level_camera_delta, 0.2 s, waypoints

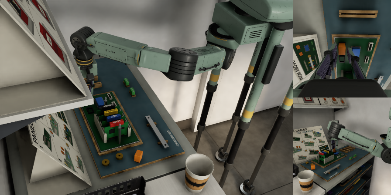R -174 857 1026, 0 100 0, 91 0 41, 28. Base. Camera 932, 5 64 76, 100 -8 0

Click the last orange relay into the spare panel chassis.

R520430470500502500500 B499500500
